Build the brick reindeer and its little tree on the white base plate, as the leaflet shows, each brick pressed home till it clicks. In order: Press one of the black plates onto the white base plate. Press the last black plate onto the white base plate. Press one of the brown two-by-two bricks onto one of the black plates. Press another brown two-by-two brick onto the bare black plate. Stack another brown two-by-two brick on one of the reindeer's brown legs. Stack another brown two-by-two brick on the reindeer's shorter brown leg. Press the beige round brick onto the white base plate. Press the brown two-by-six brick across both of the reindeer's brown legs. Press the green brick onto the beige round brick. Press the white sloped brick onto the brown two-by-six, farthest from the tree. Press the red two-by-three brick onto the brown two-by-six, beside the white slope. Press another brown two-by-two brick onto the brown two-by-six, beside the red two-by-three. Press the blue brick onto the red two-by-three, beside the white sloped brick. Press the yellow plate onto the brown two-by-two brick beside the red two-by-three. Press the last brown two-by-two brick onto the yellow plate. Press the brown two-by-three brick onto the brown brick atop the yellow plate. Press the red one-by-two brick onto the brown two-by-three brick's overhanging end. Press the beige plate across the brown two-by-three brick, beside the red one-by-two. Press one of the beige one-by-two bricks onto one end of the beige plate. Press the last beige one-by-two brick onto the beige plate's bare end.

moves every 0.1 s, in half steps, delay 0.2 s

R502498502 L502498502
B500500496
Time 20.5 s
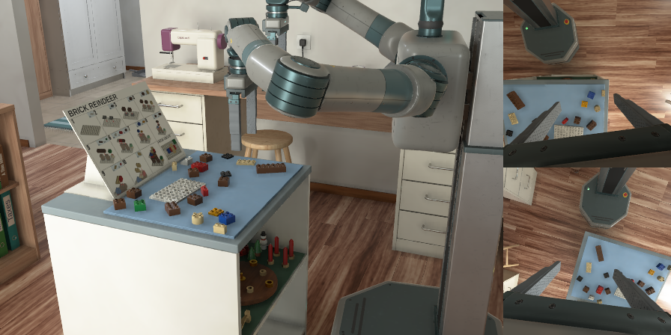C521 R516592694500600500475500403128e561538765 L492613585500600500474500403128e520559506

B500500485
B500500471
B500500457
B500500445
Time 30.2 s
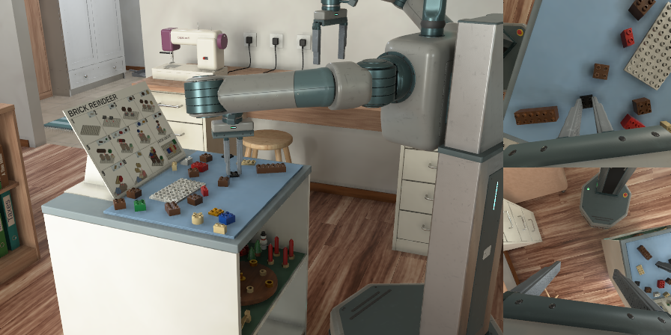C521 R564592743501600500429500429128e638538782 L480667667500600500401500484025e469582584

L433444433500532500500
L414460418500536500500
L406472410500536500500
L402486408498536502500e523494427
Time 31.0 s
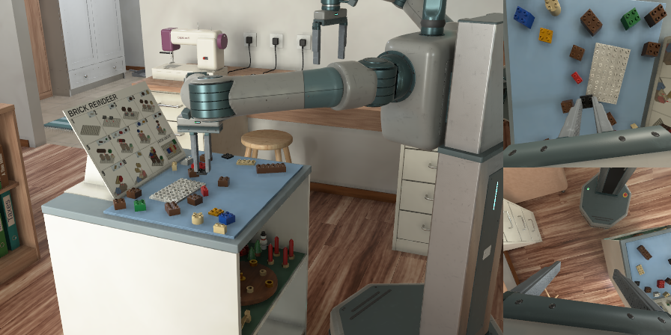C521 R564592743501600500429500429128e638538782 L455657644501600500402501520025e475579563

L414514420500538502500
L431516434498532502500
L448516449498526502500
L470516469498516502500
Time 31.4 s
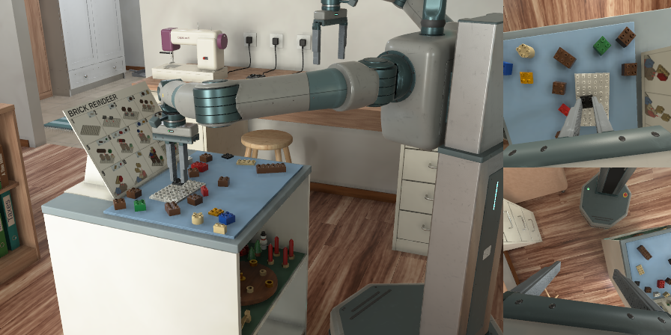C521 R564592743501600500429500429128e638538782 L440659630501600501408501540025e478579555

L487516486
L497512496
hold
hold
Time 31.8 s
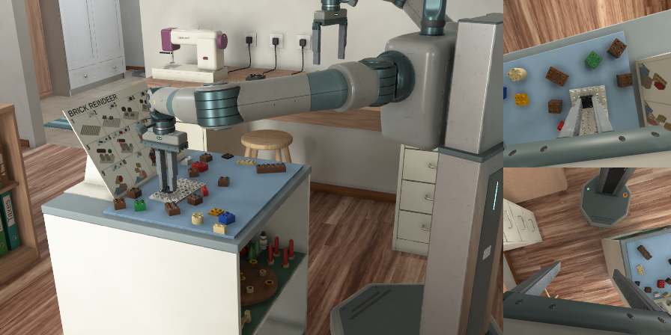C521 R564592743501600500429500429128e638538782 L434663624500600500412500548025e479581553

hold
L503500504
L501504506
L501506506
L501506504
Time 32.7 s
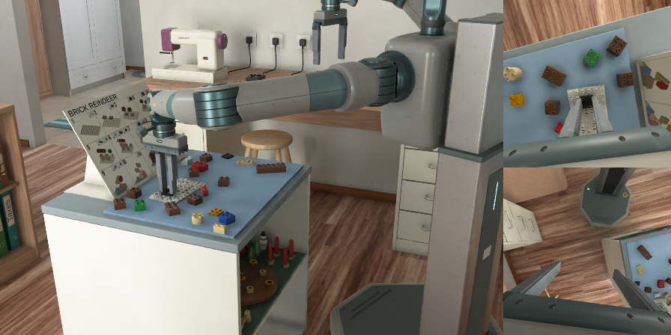C521 R564592743501600500429500429128e638538782 L434665625500600500412500548025e479581554

L502528500
hold
hold
hold
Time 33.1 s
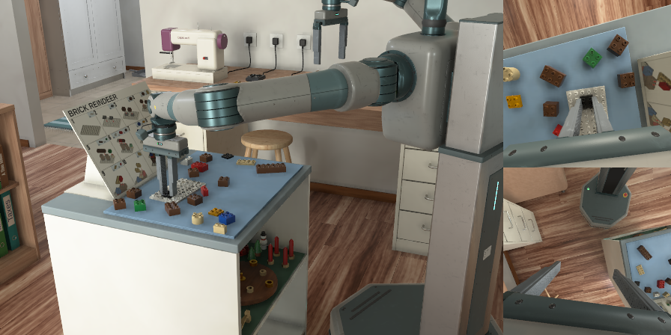C521 R564592743500600500429500429128e638538782 L434666625499600500412500548025e479582555

L502508500
L504500499500502500514
L504498499
hold
L504492499
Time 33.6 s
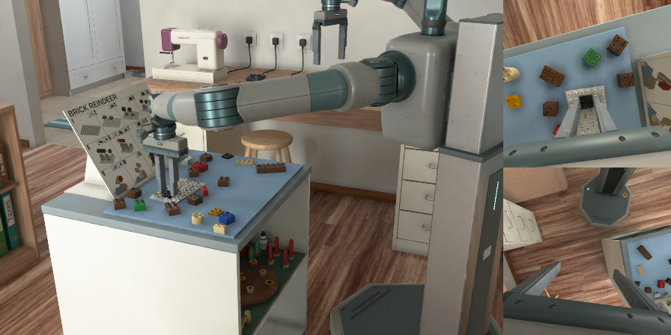C521 R564592743501600500429500429128e638538782 L434667625500600500413500549039e479582555

L504488501
L505470507
L510452521500504500500e494484511
L524446551500506500500e485482529
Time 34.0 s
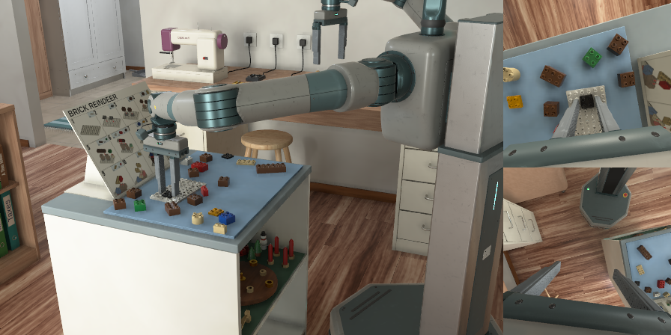C521 R564592743501600500429500429128e638538782 L434665626500600500413500549039e479582554

L542454584500508500496e477484551
L553468608500508500500e473490572
L556478618500508500500e469490585
L557486620500508500500
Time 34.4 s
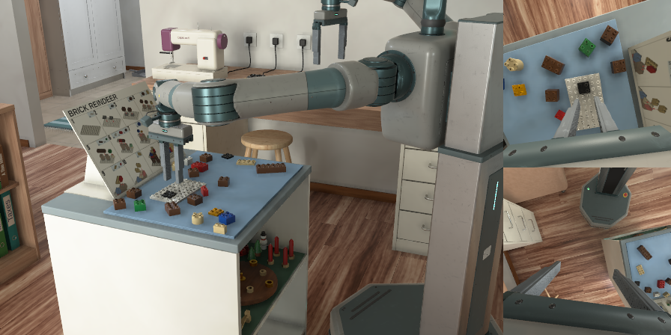C521 R564592743501600500429500429128e638537782 L438658635500600500415500552035e477579558

L559490619500508500500
L559492621500508500500
L559496621500508500500
L559500621502508500500e482502609
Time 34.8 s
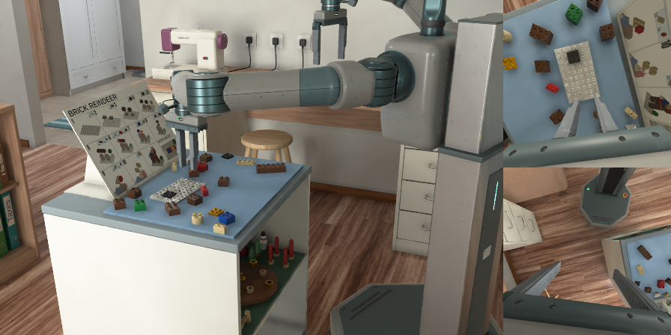C521 R564592743501600500429500429128e638538782 L447656655499600500417500556035e472578572

L559502621502508500500e486496612
L559502621502508500500
L559502621500508500500
L561504621500508500500
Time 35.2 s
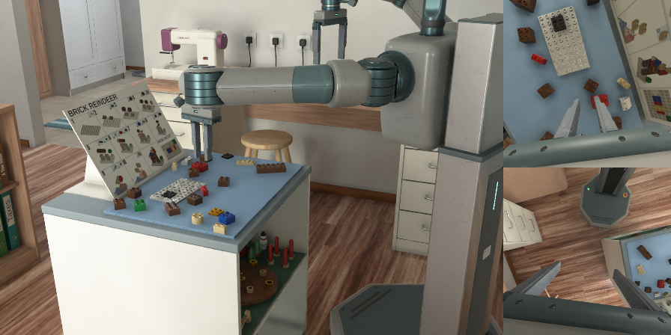C521 R564592743501600500429500429128e638538782 L458657678500600500420500560035e468577594

L559506619500508500500
L556508614502508500500
L552508604502508500500e514506607
L542510586502508500500
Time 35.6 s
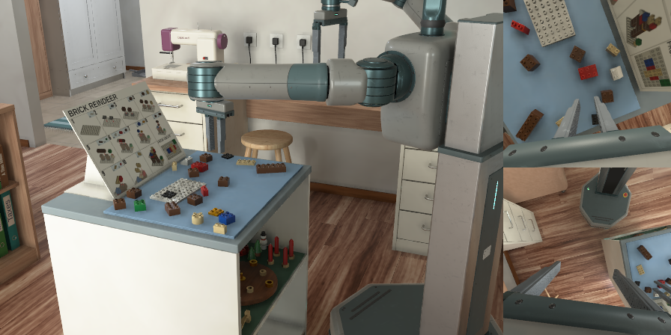C521 R564592743501600500429500429128e638538782 L466658696500600499423500563035e468578609

L535512567
L521508539
L512504518
hold
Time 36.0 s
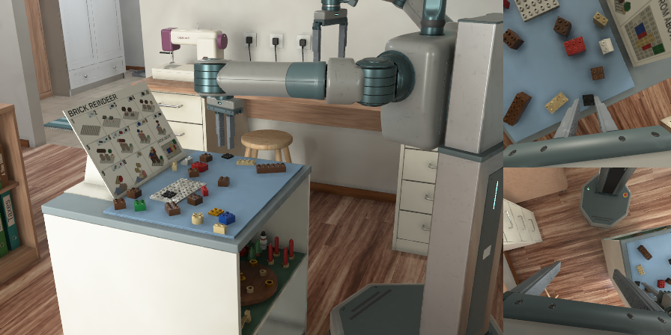C521 R564592743501600500429500429128e638537782 L473660711500600500425501567035e471580626

hold
hold
L500498498500502500500
hold
hold
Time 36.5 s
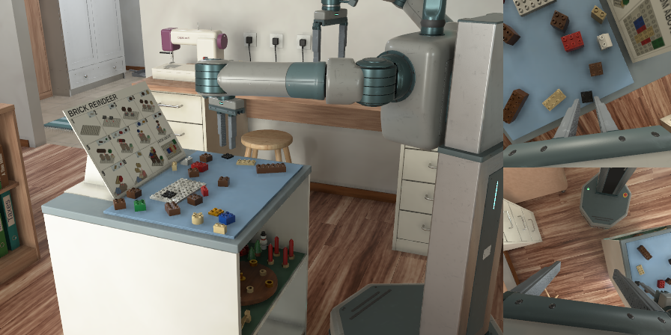C521 R564592743501600500429500429128e638537782 L473660711500600500426500567035e471580627

L502498500
L502508500
L502524498
L502536498
L502538498
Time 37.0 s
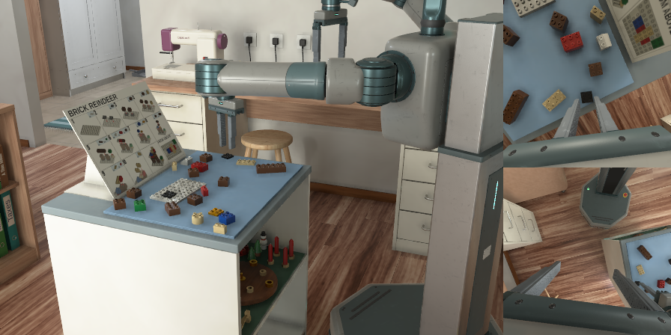C521 R564592743501600500429500429128e638537782 L473661711500600500426500567035e471580627

L500530500
hold
hold
hold
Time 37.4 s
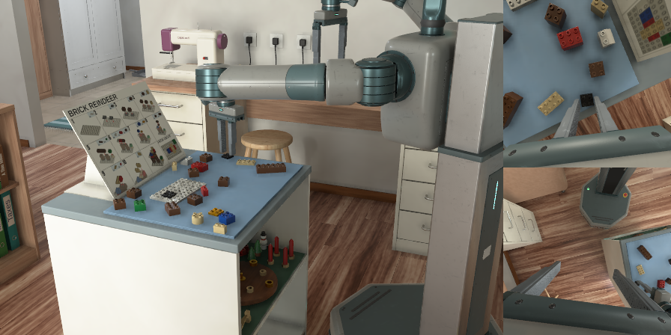C521 R564592743501600500429500429128e638537782 L473667711501600500426501567035e471584627

L502498498500500502466
hold
hold
L502498500
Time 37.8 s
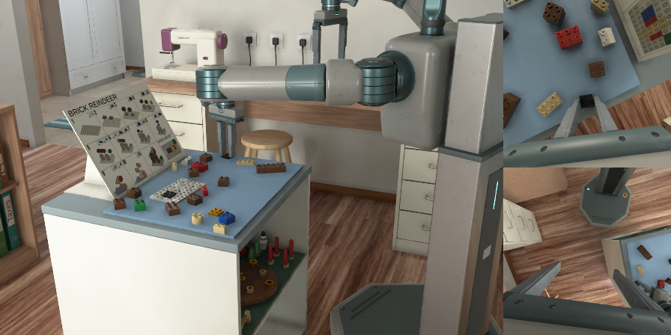C521 R564592743501600500429500429128e638537782 L473668711500600500426500567024e471584627

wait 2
L495476485500498500500
L488454466500494500500
L473442432500492500500
L461448401500490498500e482472406
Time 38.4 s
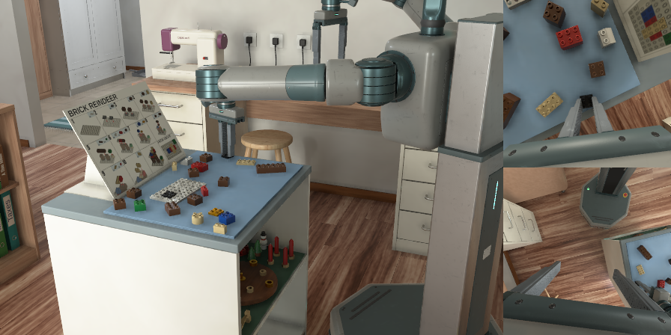C521 R564592743501600500429500429128e638537782 L473667711500600500426500567025e471584627

L451462381500490498500e483478387
L446472372500490498500e490482382
L445484368500490500500
L445490368500488500500
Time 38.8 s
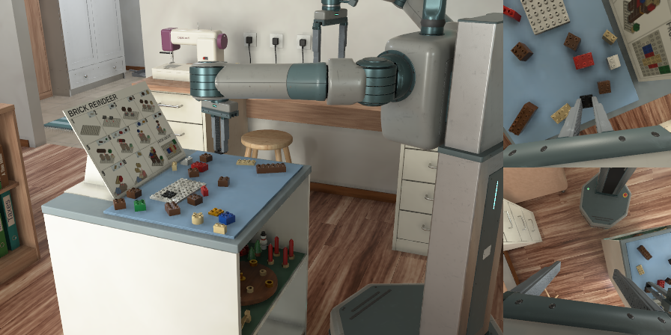C521 R564592743500600500429500429128e638537782 L466658694500600501422500562025e468578607

L447496367498488500500
L447500367498490500500
L445504368498490500500e518504391
L445508368500490500500e521504392
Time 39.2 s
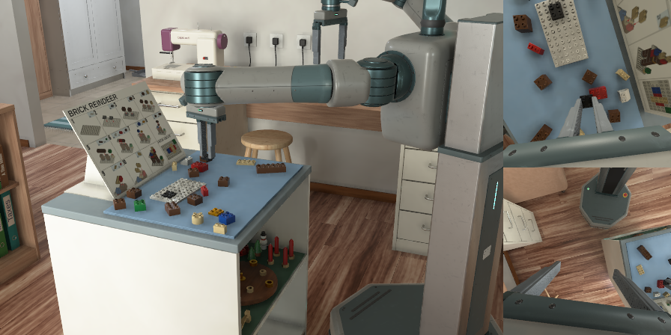C521 R564592743501600500429500429128e638538782 L458657675500600501418499558025e469578590

L448510375500488500500e521504405
L454512384498488500500e523504416
L462514405498490500500
L472516428
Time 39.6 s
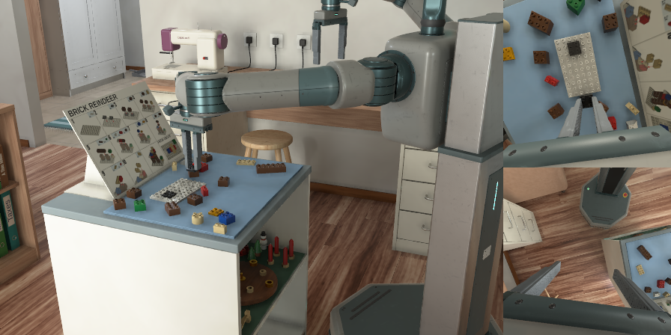C521 R564592743501600500429500429128e638537782 L448658653500600501415500553025e472579571

L484518456500496500500
L492516479
L499510494
hold
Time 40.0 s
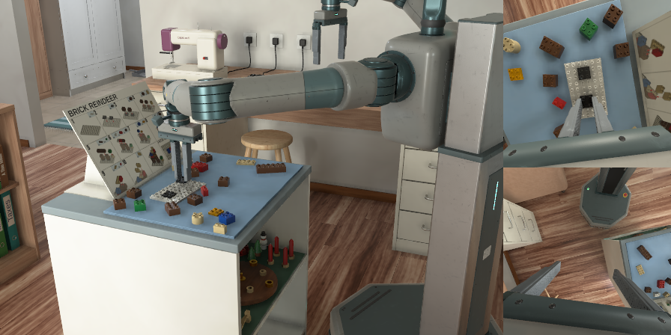C521 R564592743501600500429500429128e638538782 L443661639500600500413500549025e475580562

hold
hold
L500502502
L499506506
L499508506
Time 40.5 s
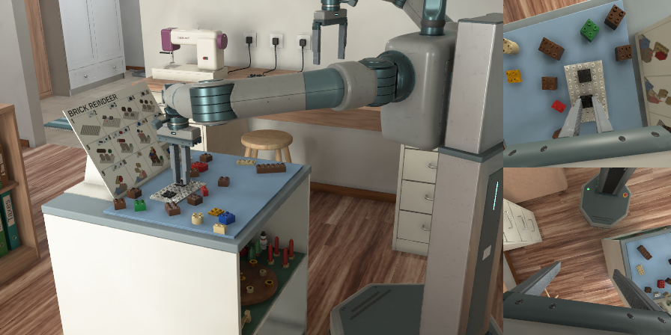C521 R564592743501600500429500429128e638538782 L442663639500600500412500548025e476580561

L501506504
L502506502
L504510501
L504520501
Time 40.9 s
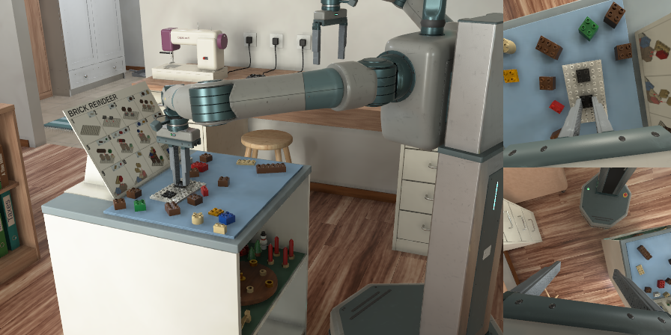C521 R564592743501600500429500429128e638538782 L442665639500600500412500548025e475581562

L502526500
L502526500
hold
hold
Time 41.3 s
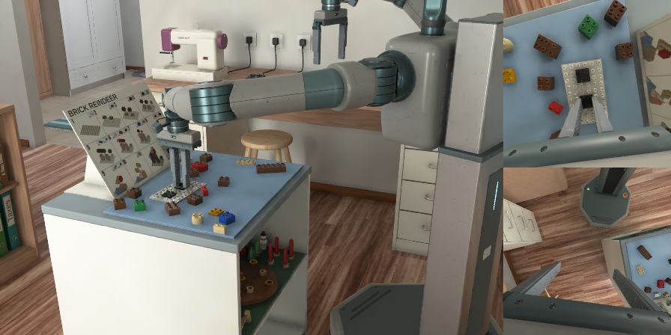C521 R564592743500600500429500429128e638537782 L442666639500600500412500548025e475582563

hold
L502508500
L504500499500502500514
L504498499
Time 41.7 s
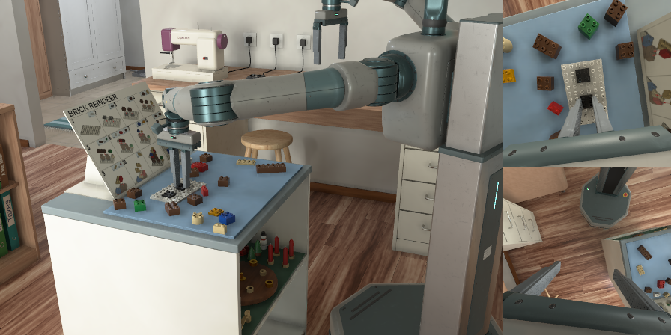C521 R564592743500600500429500429128e638538782 L442666639500600500412500548025e475582563

hold
hold
L504488499
L502466500500504500500
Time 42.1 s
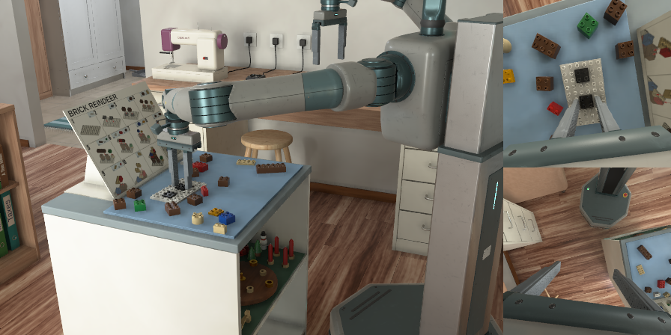C521 R564592743501600500429500429128e638538782 L442667640500600500413500549039e475582563

L504446491500508500500
L523448457500514500500
L544466419500518500500
L556484396500520500500
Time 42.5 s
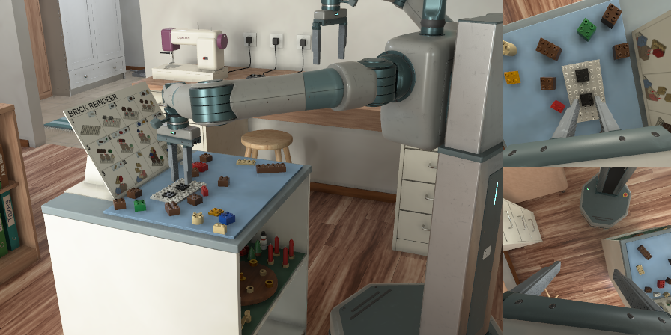C521 R564592743501600500429500429128e638538782 L442661639500600500414500551039e476581562

L558496394500520500504
L549504412498518500500
L536510432498514500500
L523508461
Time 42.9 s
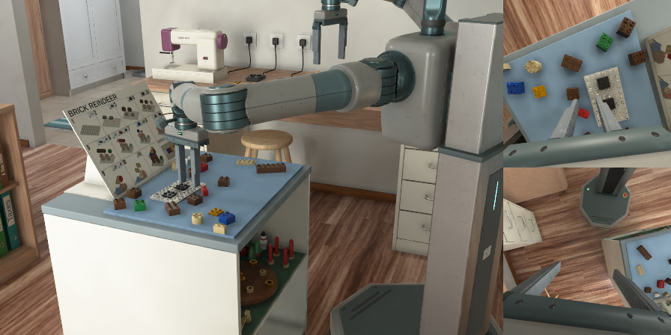C521 R564592743501600500429500429128e638538782 L452659621499600501421499562043e485580543

L513504481500504498500
hold
hold
hold
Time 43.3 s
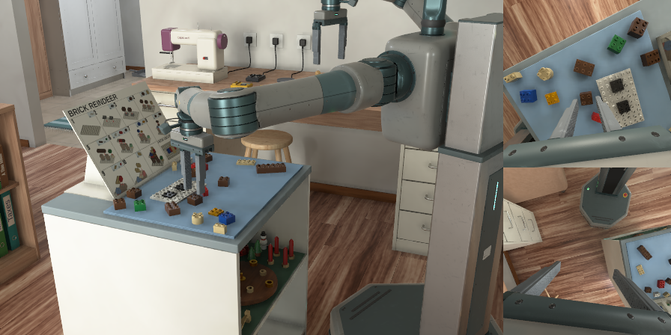C521 R564592743501600500429500429128e638538782 L454660616500600500424500565043e488580538

L502514500
L502530498
L504540497
L502536500
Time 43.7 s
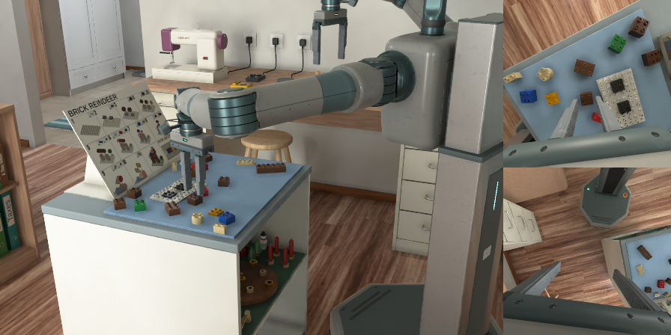C521 R564592743501600500429500429128e638538782 L454662616500600500424500565043e488581538

L502524500
hold
hold
L504498499500500500460
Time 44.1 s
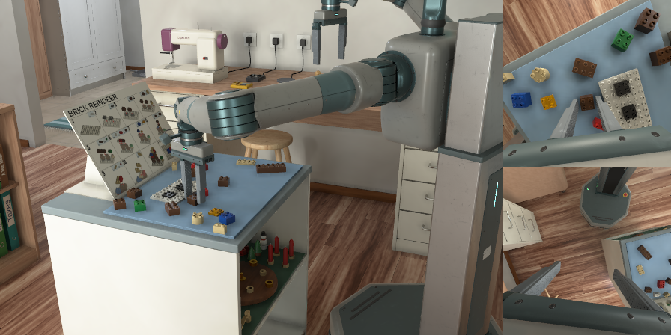C521 R564592743501600500429500429128e638538782 L454668616500600500424500565043e488582539

L504498499500500500460
L502498500500500500460
L502498500500500500490
L502496500500500502490
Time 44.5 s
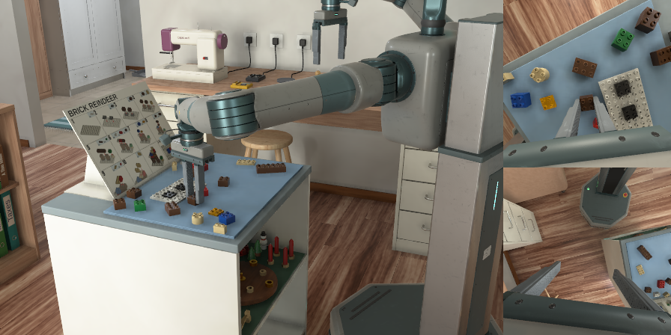C521 R564592743501600500429500429128e638538782 L454668615500600500424500565031e488582539

L502496502500500502490
hold
hold
L502498500
hold
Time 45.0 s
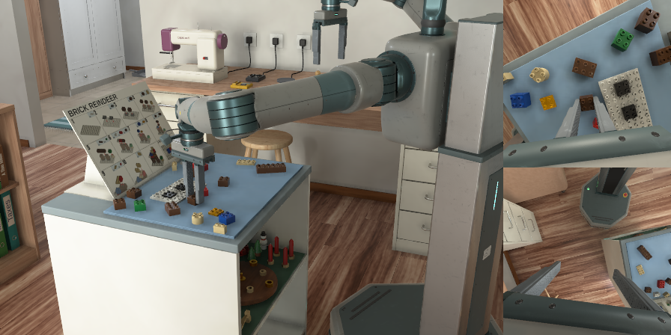C521 R564592743501600500429500429128e638538782 L454668616500600500424500565031e488582539

hold
L500476502500494500500
L491454506500490500500
L464444517500484500500e482488524
L438450530500482500500e468486545
L421466537500480500500
L418480540500480500500
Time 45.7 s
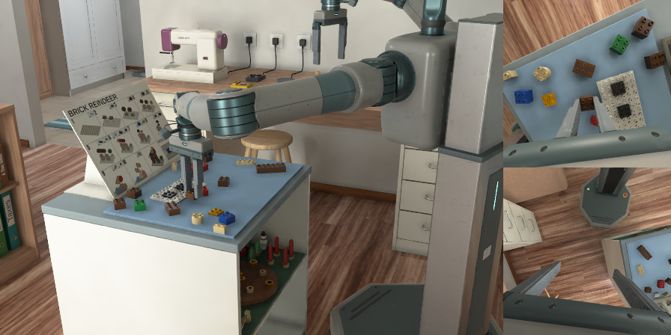C521 R564592743501600500429500429128e638537782 L451661617500600500420500560031e486580542

L431494531498482500500
L448504524498486502500
L470512514
L487514506500496502500
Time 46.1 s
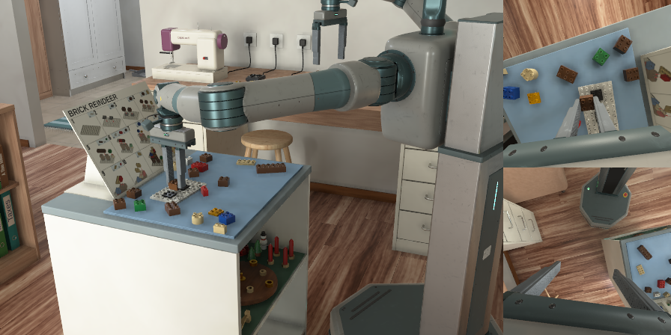C521 R564592743501600500429500429128e638537782 L438659623501600500414501551031e480580551

L496510503
hold
hold
hold
